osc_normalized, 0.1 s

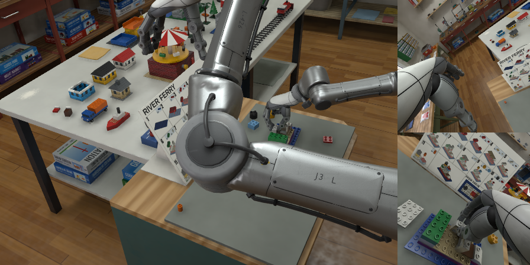R 583 -488 87, 4 3 -100, 100 1 4, 10, tips 17 39 134, 25 65 135, 6 64 135, -11 46 60. L 675 -4 599, 0 0 -100, -100 0 0, 104, tips 9 10 133, 25 -112 135, 6 -113 135, -11 -113 131. Base. Camera 293 661 957, 37 -71 -60, -90 -42 -6

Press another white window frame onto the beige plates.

[-0.007, 0.002, -0.007, 0.000, 0.000, 0.000, 1.00, 0.000, 0.000, 0.000, 0.000, 0.000, 0.000, 0.000, 0.000, 0.000, 0.000, 0.000, 0.000, 0.000, 0.000, 0.000, 0.000, 0.000, 0.000, -1.00, 0.000, 0.000, 0.000, 0.000, 0.000, 0.000, 0.000, 0.000, 0.000, 0.000, 0.000, 0.000, 0.000, 0.000, 0.000]
